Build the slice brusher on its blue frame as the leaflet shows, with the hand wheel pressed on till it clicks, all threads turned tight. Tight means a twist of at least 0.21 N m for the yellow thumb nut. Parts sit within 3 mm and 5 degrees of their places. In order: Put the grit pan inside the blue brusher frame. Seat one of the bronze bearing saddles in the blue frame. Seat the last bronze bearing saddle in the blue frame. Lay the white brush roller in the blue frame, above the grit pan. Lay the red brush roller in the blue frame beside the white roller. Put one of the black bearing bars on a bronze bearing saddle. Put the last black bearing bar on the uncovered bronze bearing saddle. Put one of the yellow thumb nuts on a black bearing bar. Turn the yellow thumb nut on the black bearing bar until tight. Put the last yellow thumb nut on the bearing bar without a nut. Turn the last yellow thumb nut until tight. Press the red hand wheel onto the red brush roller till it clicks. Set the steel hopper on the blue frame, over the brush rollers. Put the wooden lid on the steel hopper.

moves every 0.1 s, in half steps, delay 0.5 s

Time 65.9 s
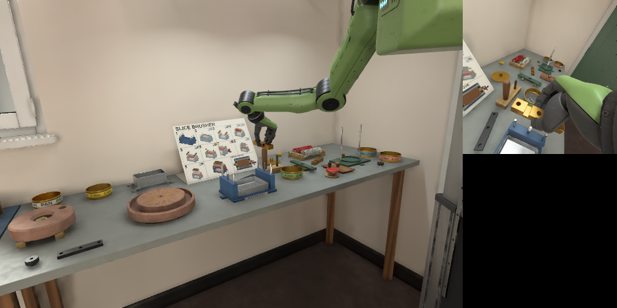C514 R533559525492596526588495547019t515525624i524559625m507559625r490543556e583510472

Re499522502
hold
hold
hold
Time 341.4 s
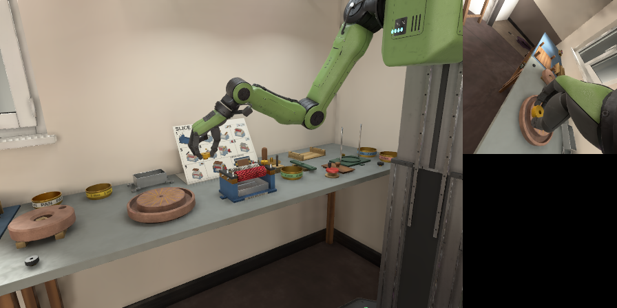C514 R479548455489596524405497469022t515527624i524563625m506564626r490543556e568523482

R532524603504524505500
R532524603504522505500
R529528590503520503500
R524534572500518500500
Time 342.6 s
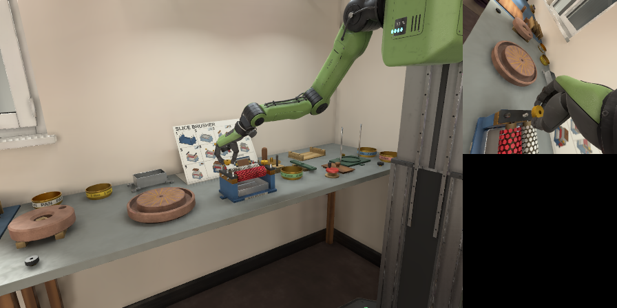C514 R494570504498596529401495511022t515527624i524563625m506564626r490543556e585515520

hold
R499500498503498497500
R498504499505494496500
R498508499503494497500
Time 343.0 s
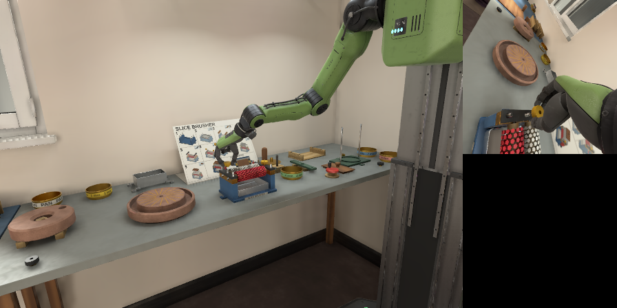C514 R494570504498596529401495511022t515527624i524563625m506564626r490543556e585516520

R500510500501496498500
R500508500
R500508500500496500500
R500510500
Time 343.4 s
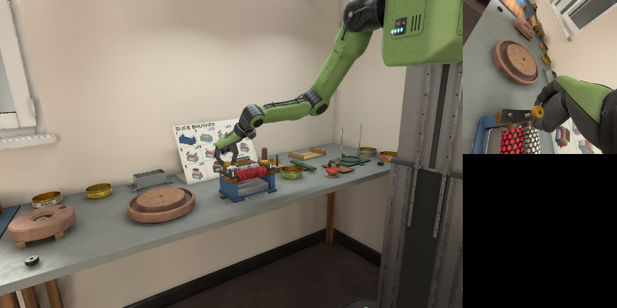C514 R494570504499595530401496510022t515527624i524563625m506564626r490543556e585516519

R502512499
R500510500500498500500
R499510498500496500500
R502512499t503519495m500491497
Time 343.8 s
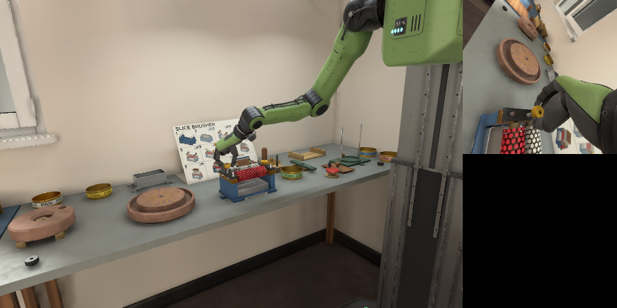C514 R493572504500595532400497507022t515527624i524563625m506564626r490543556e585517518

R502516499t504522493i498490497m500490496
R501516502499498498500t505524493i498489497m500489496
R498500501500500500500
R500500500
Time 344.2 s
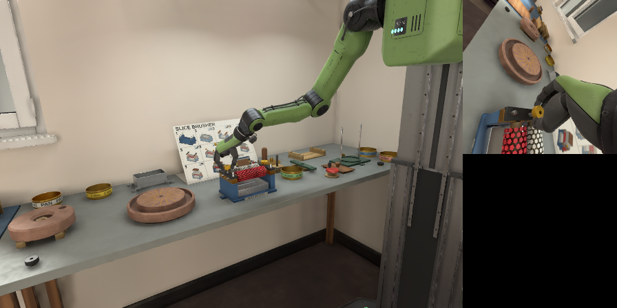C514 R493574504499595532400497504022t514526624i524563625m506564626r490543556e585517518

hold
hold
hold
hold
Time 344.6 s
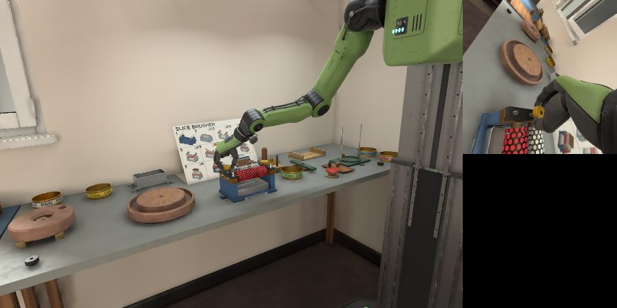C514 R493574504498595532400497503021t513527624i523562625m506564626r490543556e585517517

R501504502
R502500501499502498500
R502498501
R502498501502498499500
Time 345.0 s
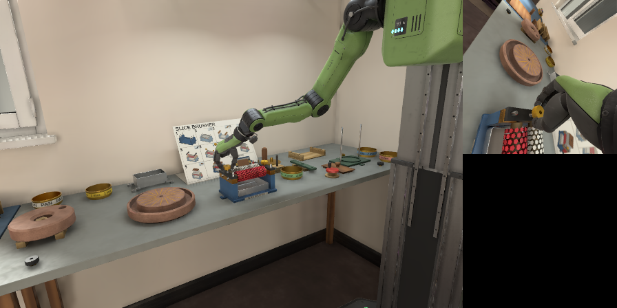C514 R493574503498595531400497504021t514527624i523563625m506564626r490543556e585517518

R501496502502496501500
Rt503521494i499489496m500490496
R501498502t502517495i499491497m500492497
R500504500500498500500
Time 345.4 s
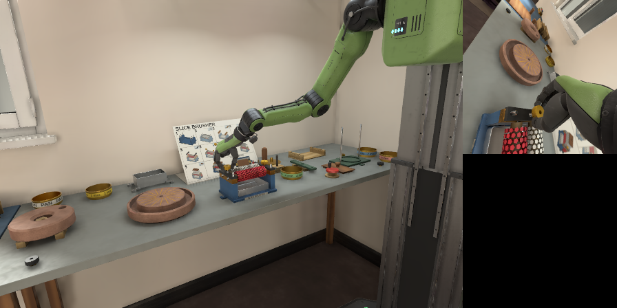C514 R493574504499595531400497504022t515527624i523563625m506564626r490543556e585517518

R500508500
R502510499500496500500
R502514499t503520494
R500518500499498498500t503522494i498490497m499490496
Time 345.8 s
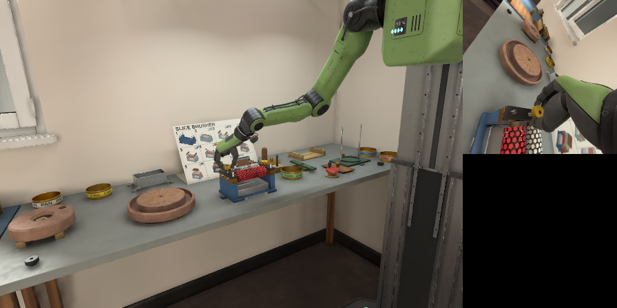C514 R494573504498595532400497503022t516527624i524563625m506564626r490543556e586517518

R501520502499498498500t504524492i498489496m499489495
R498502501500500500500t505524493
hold
hold
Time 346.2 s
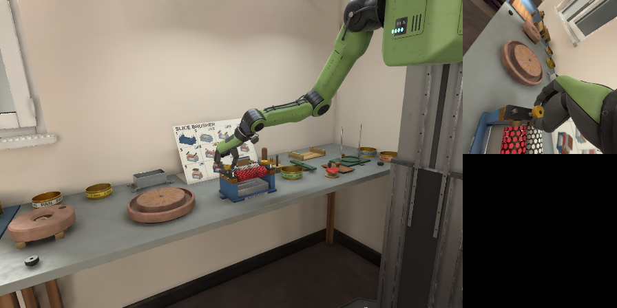C514 R494574504496595532400496500022t515527624i524563625m506564626r490543556e586517518

hold
hold
hold
R501504502
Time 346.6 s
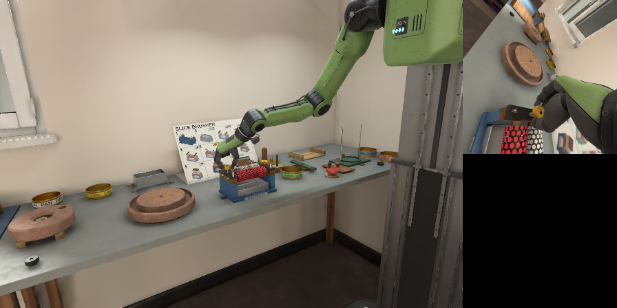C514 R494574504496594532400496500021t515527624i523563625m505564625r490543556e586517518

R502500501
R502498501501502498500
R501496502503502497500
R496498501505500495500t501518495i499491498m501492498
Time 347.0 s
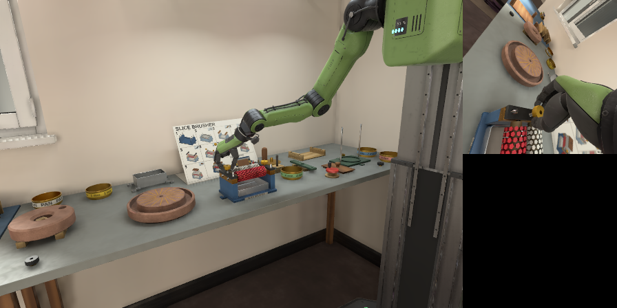C514 R493574504496594532400496500021t515527624i524563625m505563625r490543556e586517518

R496498501t500517495m501493498
hold
R500502500t501516495
R502506499500498500500
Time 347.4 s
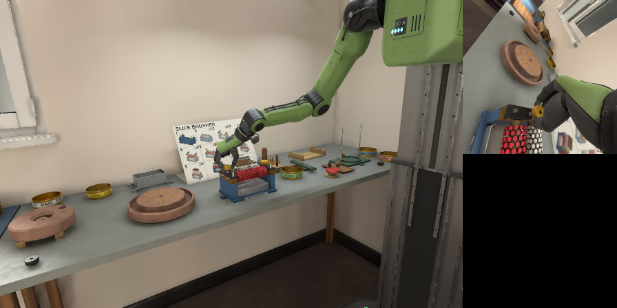C514 R494574504497594533400497501021t516527624i524563625m505563625r490543556e586517519

R502510499
R502514501500498500500t502519495m499491497
R502516501499498498500t503521494i498489497m499489496
R502520501499496498500t504523493i498489496m499488495
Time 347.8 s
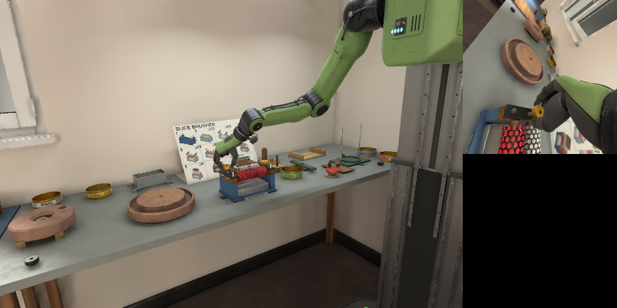C514 R493574504499594535400499500022t515527624i524563625m507564626r490543556e585517518

R500500500500500500500t505523493m500488495
Rt506523493
R496494501500502500500i499494498
hold
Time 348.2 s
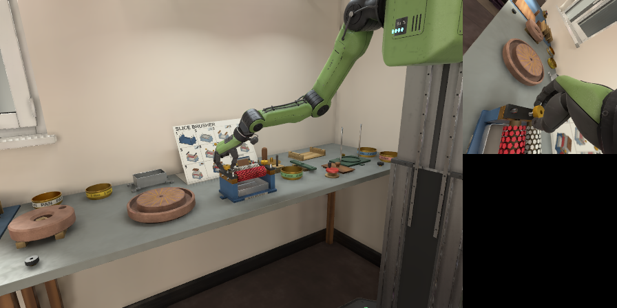C514 R493574504498594535400498499022t513527624i524563625m506564626r490543556e585517517

R502500499t501522493i498493498m500488495
hold
R500490500500502500500t499518494i498494498m500489496
R500472500502506499500t499515496i499496499m500491497
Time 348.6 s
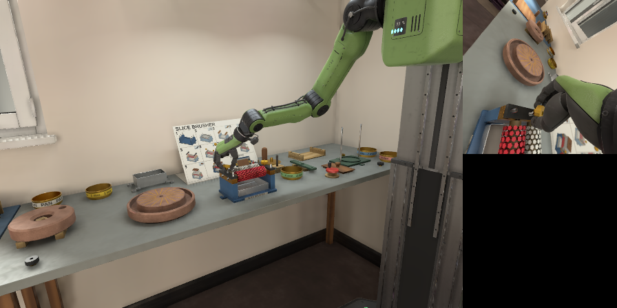C514 R493574504498594535400498499019t517528624i524560624m506564626r490543556e586517518

R494464487504502499500
R486470462504490499500
R480484443505476496500t499515495
R478498435507468496500
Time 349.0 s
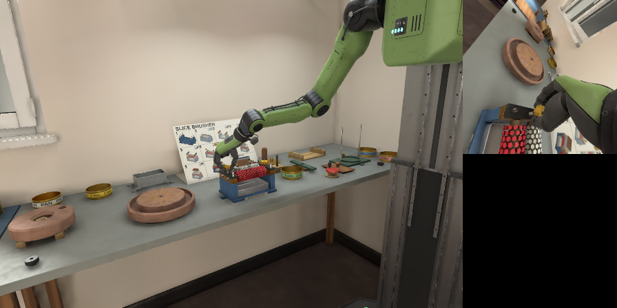C514 R493574504498594535400499499019t517528624i523560625m506564626r490543556e585517517

R476508434508464498500
R476514434506462500500
R474520435507462502500
R474530436507464502500t498515496m500490496
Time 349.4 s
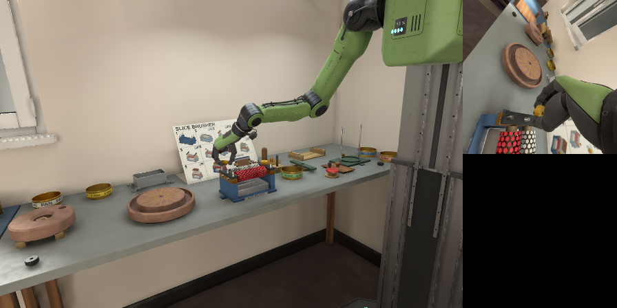C514 R491568500498593537400499496020t517528624i523561625m506565626r490543556e584517516

R477546446507466502500
R483566461507472502500
R491576474504478501500t500517495i499495498m500489495
R497576482504482501500t500520494i499494498m500487495
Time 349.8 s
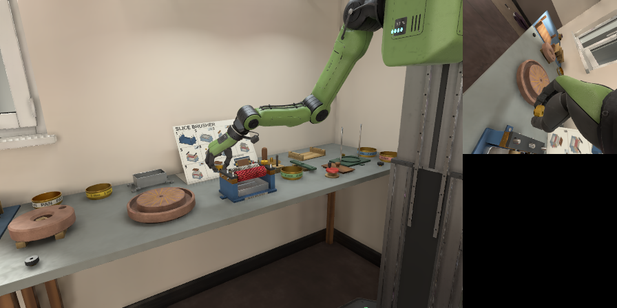C514 R486570486489591541404502471020t516528624i523561625m506565626r490543556e581522506

R501570489502486501500t501522493i499493497m500486494
R502562493501490502500
R501552496500494500500i499494498
R501544498500496500500
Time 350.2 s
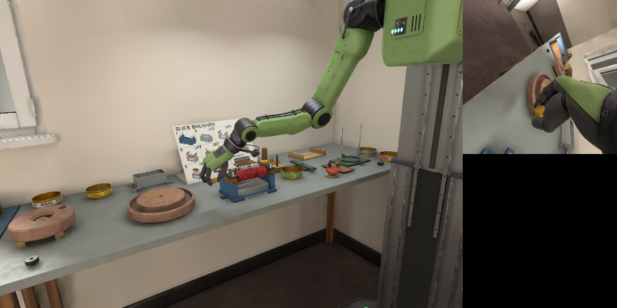C514 R481581477479588542413503451020t515528624i523560625m506565626r490543556e579525496

R504536499
R504528499500498500500
R504518499
R502508499
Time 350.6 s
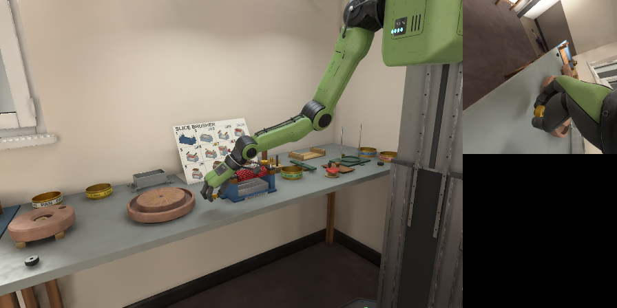C514 R481596475474587541418503443019t515528624i524560624m506565626r490543556e577526489

hold
hold
hold
hold
